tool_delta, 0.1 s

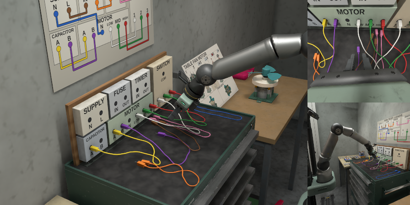R 53 672 1286, -52 82 24, 41 0 91, 22. Camera 1732, -1 43 90, 100 3 0

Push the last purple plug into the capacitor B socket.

R495491525499500501500
